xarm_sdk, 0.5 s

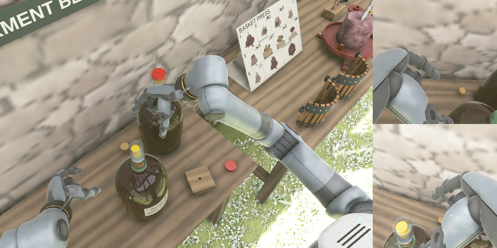R 581 91 440, -15 44 -89, 98 17 -8, 56, tips 17 -3 124, 28 95 125, 6 44 75, -13 40 67. L 565 298 337, 17 -70 -69, -93 -35 14, 41, tips 16 -7 124, 27 -85 125, 6 -44 75, -13 -40 67. Camera 159 298 1104, 45 -35 -82, -55 -83 5
right.set_servo_cartesian([581.5, 91.2, 440.2, -174.7, -27.2, 97.5])
right.set_gripper_position(500)
right.move_thumb(16.5, -3.4, 123.8)
right.move_index(28.0, 95.3, 125.1)
right.move_middle(5.6, 43.7, 74.6)
right.move_ring(-13.1, 40.2, 66.7)
left.set_servo_cartesian([565.0, 297.7, 337.1, 168.8, -45.3, -61.1])
left.set_gripper_position(361)
left.move_thumb(16.5, -7.3, 123.5)
left.move_index(27.1, -85.2, 125.0)
left.move_middle(5.6, -43.8, 74.8)
left.move_ring(-13.1, -40.2, 66.7)

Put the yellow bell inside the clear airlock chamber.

right.set_servo_cartesian([542.6, 109.4, 422.9, -174.7, -27.2, 97.5])
right.set_gripper_position(497)
right.move_thumb(16.7, -2.9, 123.8)
right.move_index(27.8, 95.1, 124.9)
right.move_middle(5.6, 43.8, 74.7)
right.move_ring(-13.2, 40.6, 66.6)
left.set_servo_cartesian([564.9, 297.7, 337.1, 168.8, -45.3, -61.1])
left.set_gripper_position(358)
left.move_thumb(16.6, -7.2, 123.5)
left.move_index(26.6, -85.5, 125.0)
left.move_middle(5.6, -43.8, 74.9)
left.move_ring(-13.1, -40.2, 66.8)
